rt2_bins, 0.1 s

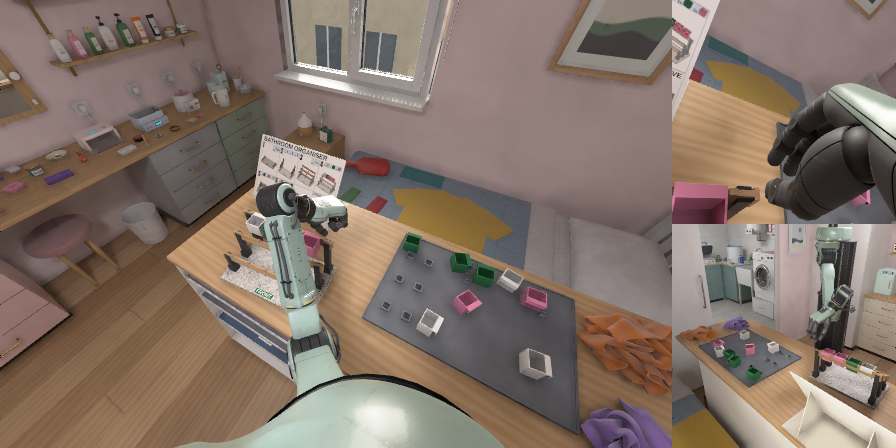R 603 239 250, 12 -5 -99, 84 -52 13, 13, tips 19 40 148, 31 72 150, 8 73 149, -13 49 80. Base. Camera 105 28 845, 64 24 -73, 35 -94 0

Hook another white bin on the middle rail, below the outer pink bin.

0 130 109 124 128 129 121 226 128 128 128 128 128 128 128 128 128 128 128 128 128 128 128
